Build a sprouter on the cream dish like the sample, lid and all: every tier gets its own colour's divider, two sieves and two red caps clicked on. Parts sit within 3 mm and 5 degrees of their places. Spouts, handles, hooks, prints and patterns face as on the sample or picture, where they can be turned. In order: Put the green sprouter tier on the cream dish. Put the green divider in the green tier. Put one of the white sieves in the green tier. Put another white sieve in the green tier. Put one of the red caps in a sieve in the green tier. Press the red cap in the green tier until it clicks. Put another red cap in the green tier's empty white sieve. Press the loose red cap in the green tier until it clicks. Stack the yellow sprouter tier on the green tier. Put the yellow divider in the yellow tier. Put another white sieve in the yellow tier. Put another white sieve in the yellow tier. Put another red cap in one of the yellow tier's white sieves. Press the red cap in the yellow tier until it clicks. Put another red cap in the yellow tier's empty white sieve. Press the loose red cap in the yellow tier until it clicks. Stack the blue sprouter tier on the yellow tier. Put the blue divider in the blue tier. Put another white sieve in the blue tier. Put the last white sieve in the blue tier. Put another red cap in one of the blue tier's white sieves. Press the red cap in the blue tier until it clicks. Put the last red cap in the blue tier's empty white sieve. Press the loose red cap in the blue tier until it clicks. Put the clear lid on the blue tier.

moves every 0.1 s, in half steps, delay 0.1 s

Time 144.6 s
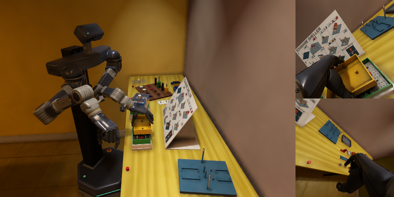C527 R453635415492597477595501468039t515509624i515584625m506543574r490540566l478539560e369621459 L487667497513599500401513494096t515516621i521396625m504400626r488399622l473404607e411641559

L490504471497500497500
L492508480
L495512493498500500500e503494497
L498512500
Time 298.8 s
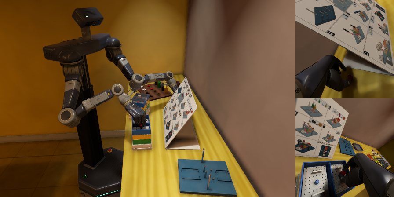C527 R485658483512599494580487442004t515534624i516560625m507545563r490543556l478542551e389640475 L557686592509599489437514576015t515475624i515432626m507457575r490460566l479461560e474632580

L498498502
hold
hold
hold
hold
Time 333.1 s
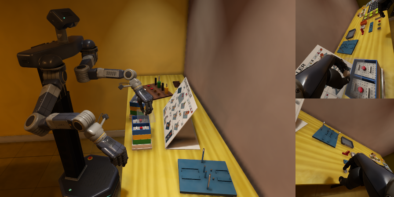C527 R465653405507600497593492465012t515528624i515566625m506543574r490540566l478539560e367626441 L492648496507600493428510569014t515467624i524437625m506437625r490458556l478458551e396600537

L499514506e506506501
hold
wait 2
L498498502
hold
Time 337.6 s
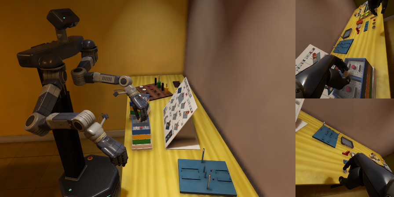C527 R465653405508600497593492465012t515528624i515566625m506543574r490540566l478539560e367626441 L484655493507600493429510570020t516470625i523435625m506435625r490457556l478458551e390603537

Li500497500r500504503l500500503
Lr500502506l500501504
L497496503r500501504l501502506
L497484503r500500503
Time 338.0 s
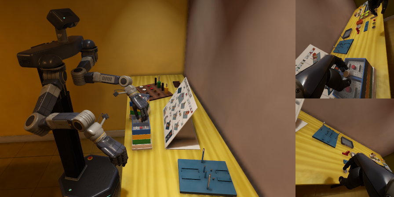C527 R465653405508600497593492465012t515528624i515566625m506543574r490540566l478539560e367626441 L485655493507600493429510570029t515475625i523431625m506431625r490460560l478459554e390603537

L494470507t500504500i500496501m500496501r500499504l500500503
L487454524t500508500i500492501m500492501l500500502e484472497
L478442546i500492500m500493500
L467442569r500500502
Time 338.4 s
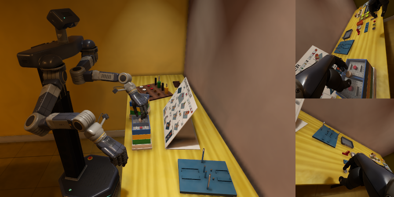C527 R465653405507600497593492465012t515528624i515566625m506543574r490540566l478539560e367626441 L483647496507600493429510570039t515480625i523426626m506425626r490459564l478460559e386598536

L460444581
L457448587r500501501e463468502
L459452587l501500501
L459456583
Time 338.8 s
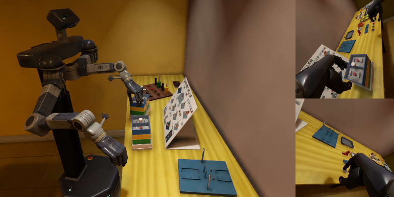C527 R465653405507600497593492465012t515528624i515566625m506543574r490540566l478539560e367627441 L474635513507599493429511570045t515483625i523423625m506423625r490459566l478461559e377592537

Re502498502 L463460576e483504502
L473470558e496512501
L484482537e498502500
L492492519e498496500
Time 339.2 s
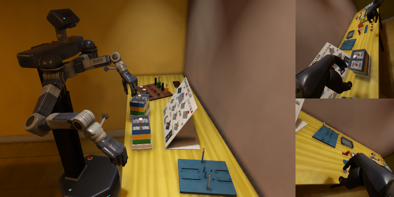C527 R465653405508600497593492465012t515528624i515566625m506543574r490540566l478539560e367627441 L468628526508599493430510570045t515483625i523423625m506423625r490460566l479461560e374592537

L496496507e502500500
hold
hold
hold
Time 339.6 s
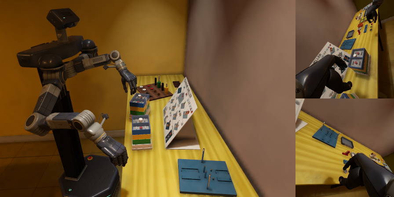C527 R465653405508600497593492465012t515528624i515566625m506543574r490540566l478539560e367626442 L467627528507600493430510570045t515483625i523423625m506423625r490460566l479461560e373592537

hold
hold
L498498502
hold
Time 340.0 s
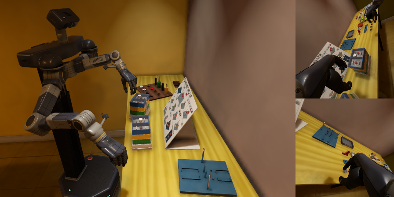C527 R465653405508600497593492465012t515528624i515566625m506543574r490540566l478539560e367626442 L467627528507600493429510570045t515483625i523423625m506423625r490460566l479461560e373592537

hold
hold
hold
hold
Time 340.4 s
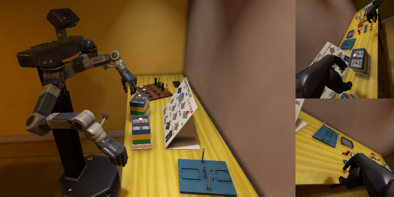C527 R465653405508600497593492465012t515528624i515566625m506543574r490540566l478539560e367626442 L467627528507600493429510570045t515483625i523423625m506423625r490460566l479461560e373592537

done
